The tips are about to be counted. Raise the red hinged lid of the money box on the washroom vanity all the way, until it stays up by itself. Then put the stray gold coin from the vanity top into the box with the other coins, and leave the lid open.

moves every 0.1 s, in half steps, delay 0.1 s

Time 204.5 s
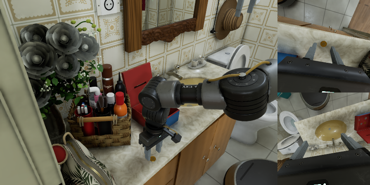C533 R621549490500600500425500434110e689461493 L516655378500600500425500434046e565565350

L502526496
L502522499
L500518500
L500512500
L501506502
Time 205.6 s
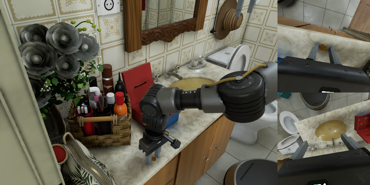C533 R621549490500600500425500433110e689461493 L516662377500600500425500434024e565568351

hold
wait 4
L500494500
L501482502
L505462506
L510446512
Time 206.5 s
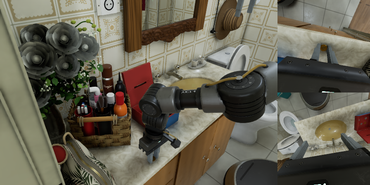C533 R621549489500600500425500433110e689461493 L516659377500600500425500434023e565566350

L520436533e493460485
L527434553e488454495
L529444575e482464515
L528458589e477478538
L523470599e474486556
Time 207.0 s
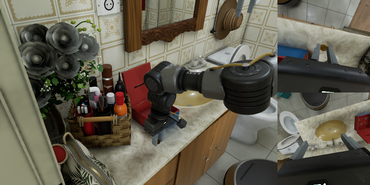C533 R621549489500600500425500434110e689461493 L522644390499600500425500434023e562557351

L516476604e473484567
L511482603e472484578
L505486605e474482587
L499492605e476482596
L495498600e482478596
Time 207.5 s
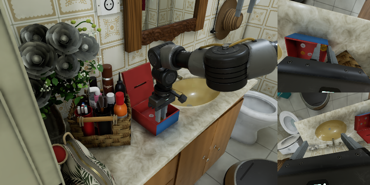C533 R621549489500600500425500433110e689461493 L525639417500600500425500434023e555552371

L491504589e489486590
L487508568e496498576
L488512544
L491510526
L495506512
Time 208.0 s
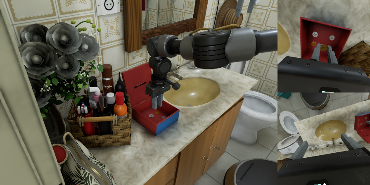C533 R621549490500600500425500434110e689461493 L523641435500600500425500434023e554551389

hold
L500500500
hold
hold
L500516500
L500536500
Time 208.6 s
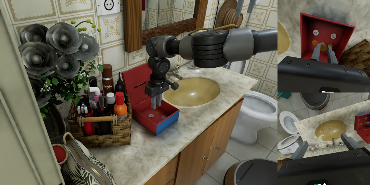C533 R621549490500600500425500434110e689461493 L522642436500600500425500434023e554552390

L502556499
L500566500
L500562500
L500548500
L502532499
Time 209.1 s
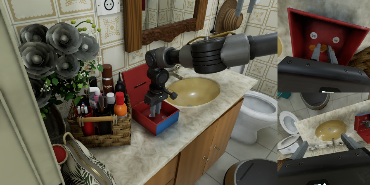C533 R621549490500600500425500434110e689461493 L522656436500600500425500434023e557561395

L501520502
L500510500
hold
hold
hold
